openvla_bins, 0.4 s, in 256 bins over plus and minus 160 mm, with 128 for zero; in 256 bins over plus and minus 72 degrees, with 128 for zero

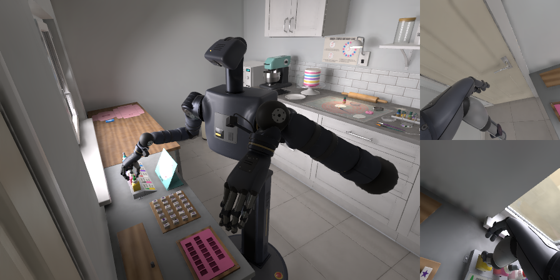R -416 196 1263, 2 89 45, -94 18 -30, 29, tips 14 25 124, 24 69 125, 7 69 125, -9 39 64, -21 39 59. L 71 158 548, 7 90 44, 67 -37 64, 96, tips 15 12 123, 21 -106 124, 4 -106 125, -13 -107 122, -28 -104 102. Base. Camera 860, -7 -90 -44

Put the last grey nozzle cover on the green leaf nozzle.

159 169 69 127 104 115 78 128 128 128 128 128 128 128 128 128 128 128 128 128 128 128 128 128 128 128 128 128 255 128 128 128 128 128 128 128 128 128 128 128 128 128 128 128 128 128 128
